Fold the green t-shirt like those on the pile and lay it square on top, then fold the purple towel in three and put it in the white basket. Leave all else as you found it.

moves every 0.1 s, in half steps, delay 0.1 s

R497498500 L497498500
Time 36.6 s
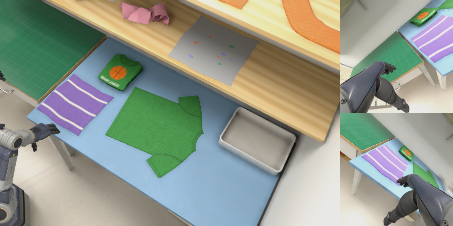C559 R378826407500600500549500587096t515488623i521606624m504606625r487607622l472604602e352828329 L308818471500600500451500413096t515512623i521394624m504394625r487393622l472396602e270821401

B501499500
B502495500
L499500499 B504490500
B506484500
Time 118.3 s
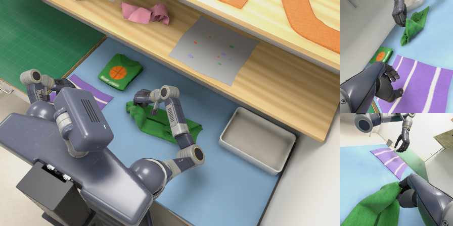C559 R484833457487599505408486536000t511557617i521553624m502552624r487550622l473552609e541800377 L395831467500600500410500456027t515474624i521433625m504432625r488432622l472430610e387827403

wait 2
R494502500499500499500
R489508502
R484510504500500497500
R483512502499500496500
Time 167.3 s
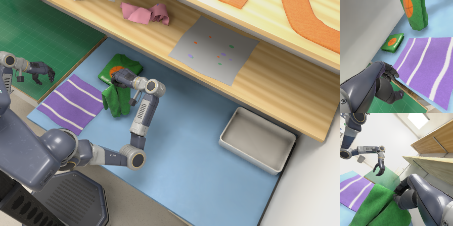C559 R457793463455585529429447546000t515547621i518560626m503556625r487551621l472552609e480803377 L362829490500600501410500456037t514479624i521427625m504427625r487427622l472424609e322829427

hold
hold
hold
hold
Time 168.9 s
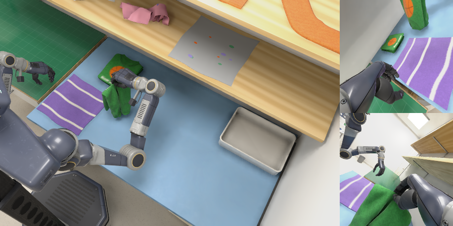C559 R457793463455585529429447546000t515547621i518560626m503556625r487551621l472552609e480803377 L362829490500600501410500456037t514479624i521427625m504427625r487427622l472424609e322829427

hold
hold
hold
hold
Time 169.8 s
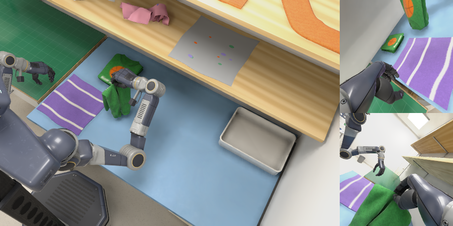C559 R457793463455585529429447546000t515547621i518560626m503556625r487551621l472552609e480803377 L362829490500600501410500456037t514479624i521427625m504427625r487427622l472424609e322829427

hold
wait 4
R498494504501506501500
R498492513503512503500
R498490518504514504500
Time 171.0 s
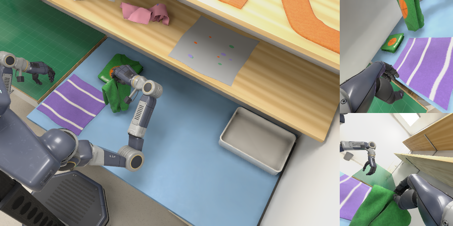C559 R457791470457582538439443554000t515547621i518560626m503556625r487551621l472552609e478805377 L362829490500600501410500456037t514479624i521427625m504427625r487427622l472424609e322829427

R497488527506520503500
R497488530506522503500i502476490
R499488531506522503500
R497488532506522503500
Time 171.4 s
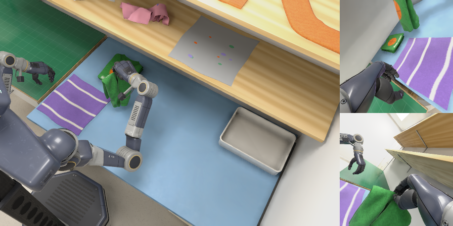C559 R457788477462579547450439561000t515547621i518560626m503556625r487551621l472552609e476807377 L362829490500600501410500456037t514479624i521427625m504427625r487427622l472424609e322829427

R497490535504522504500
R497492538504522504500
R498492540504524502500e497500508
R497494541504524502500e498498510
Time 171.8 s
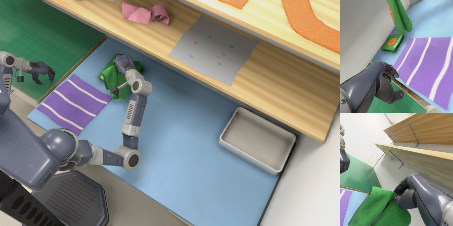C559 R457786486468577556462436567000t515547621i518560626m503556625r487551621l472552609e475808379 L362829490500600501410500456037t514479624i521427625m504427625r487427622l472424609e322829427

R497494541504524502500
R497494544504524502500
R494494546503524500500
R495494548504524499500
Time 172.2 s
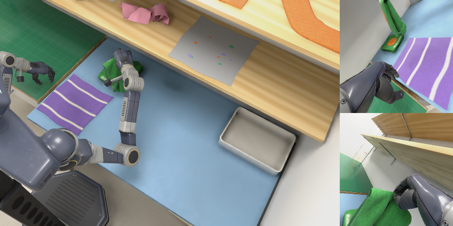C559 R457785496478575562476434571000t515547621i517560626m503556625r487551621l472552609e474808382 L362829490500600501410500456037t514479624i521427625m504427625r487427622l472424609e322829427

R498494548506524500500
R498494548504522502500
R498494548503522500500
R499496550503522500500
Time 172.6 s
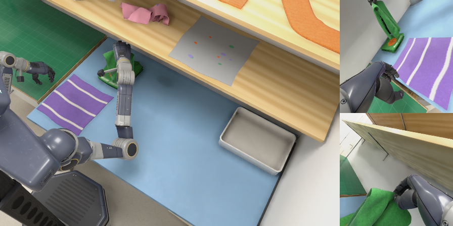C559 R457784508488573567488432573000t514547621i517560626m503556625r487551621l472552609e471807389 L362829490500600501410500456037t514479624i521427625m504427625r487427622l472424609e322829427

R502496550504520499500
R503496548504518499500
R505498547501518499500
R508498547501516499500
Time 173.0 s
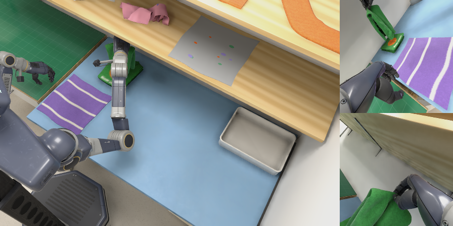C559 R457784519498572569499431572000t514547621i517560626m503556625r487551621l472552609e467805397 L362829490500600501410500456037t514479624i521427625m504427625r487427622l472424609e322829427

R511498547503514500500
R512498546503514500500
R512498546501514499500
R512498546501512499500
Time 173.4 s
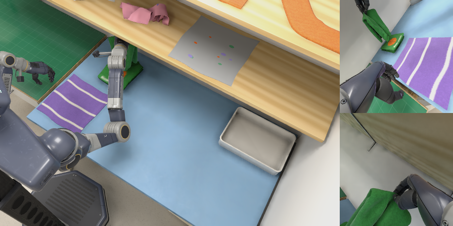C559 R460784530506571570506430571000t514547621i517560626m503556625r487551621l472552609e462802406 L362829490500600501410500456037t514479624i521427625m504427625r487427622l472424609e322829427

R513498545501512499500
R514500542501510499500
R515498540503510500500
R515498538501508501500
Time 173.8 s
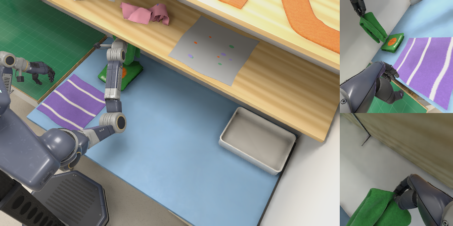C559 R463784541512571569511430570000t514547621i517560626m503556625r487551621l472552609e458797413 L362829490500600501410500456037t514479624i521427625m504427625r487427622l472424609e322829427

R514498536500508500500
R514498533501508499500
R513500532501506499500
R511500527
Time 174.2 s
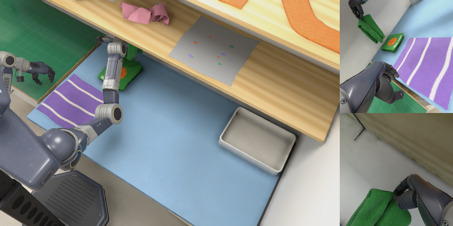C559 R467784550515571569515430569000t514547621i517560626m503556625r487551621l472552609e454790420 L362829490500600501410500456037t514479624i521427625m504427625r487427622l472424609e322829427

R512498522501504499500
R507498510
R501496501501502501500
hold
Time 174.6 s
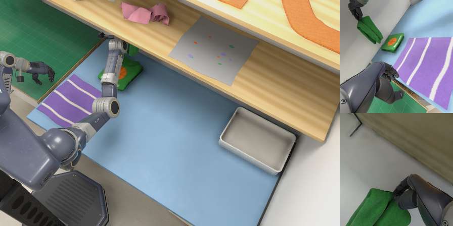C559 R468785554517571569517429569000t514547621i517560626m503556625r487551621l472552609e451784424 L362829490500600501410500456037t514479624i521427625m504427625r487427622l472424609e322829427

hold
hold
hold
R502498496
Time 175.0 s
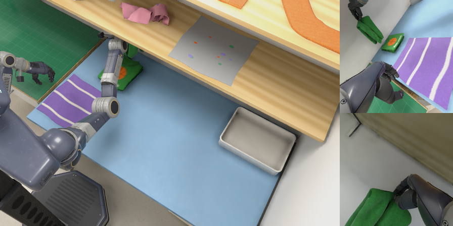C559 R468784554517571569517429569000t514547621i517560626m503556625r487551621l472552609e451784424 L362829490500600501410500456037t514479624i521427625m504427625r487427622l472424609e322829427

R503498494
hold
hold
hold
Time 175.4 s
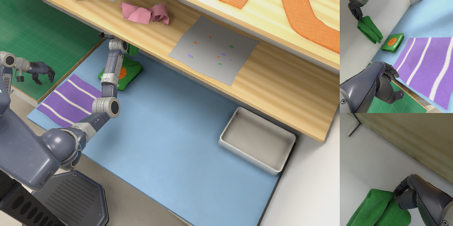C559 R469784554517571569517429569000t514547621i517560626m503556625r487551621l472552609e451784424 L362829490500600501410500456037t514479624i521427625m504427625r487427622l472424609e322829427

hold
hold
hold
hold
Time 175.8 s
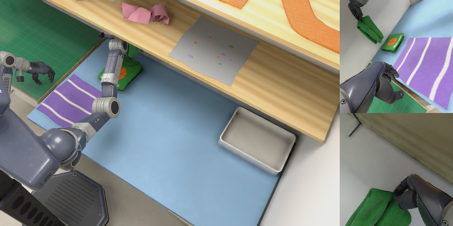C559 R469784554517571569517429569000t514547621i517560626m503556625r487551621l472552609e451784424 L362829490500600501410500456037t514479624i521427625m504427625r487427622l472424609e322829427

hold
hold
hold
hold
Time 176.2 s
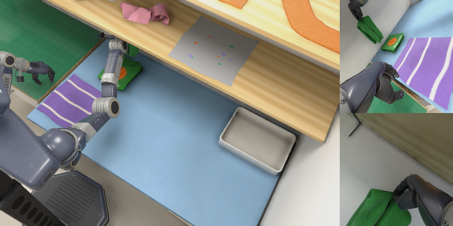C559 R469784554517571569517429569000t514547621i517560626m503556625r487551621l472552609e451784424 L362829490500600501410500456037t514479624i521427625m504427625r487427622l472424609e322829427

hold
hold
hold
hold
